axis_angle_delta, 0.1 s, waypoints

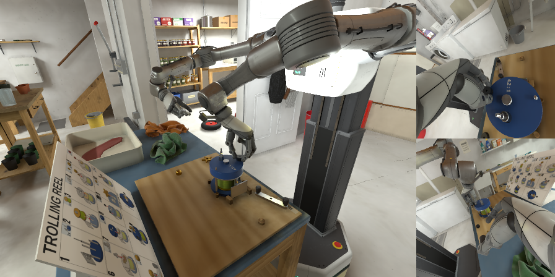R 537 -292 210, -71 41 -57, 50 87 0, 21, tips 15 24 122, 17 77 124, 7 47 80, -11 43 71. L 491 49 132, 0 0 -100, 66 -75 0, 17, tips 16 -34 134, 26 -67 135, 7 -67 135, -11 -46 60. Base. Camera 852 558 498, -39 -82 -43, -89 44 -4

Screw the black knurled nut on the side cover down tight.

right position: 0.1 -0.1 0.2; rotation: 0.60 -0.79 -0.16 0.3; thumb: 0.0 0.0 0.0; index: 0.0 0.0 0.0; middle: 0.0 0.0 0.0; ring: 0.0 0.1 0.0
left position: 0.0 0.0 0.1; rotation: 0.01 0.00 -1.00 37.2; gripper: 0.3; thumb: 0.0 -0.1 0.0; index: 0.0 0.1 0.0; middle: 0.0 0.0 0.0
base: 0.0 0.0 0.0
